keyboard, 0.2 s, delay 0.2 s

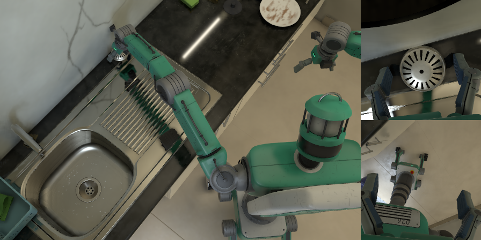R 553 1233 713, 0 100 0, 100 0 8, 116. L -225 1480 929, -26 94 23, 66 0 75, 97. Base. Camera 2353, 4 93 37, 100 -4 0

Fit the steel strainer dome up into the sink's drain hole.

L> q1 x27
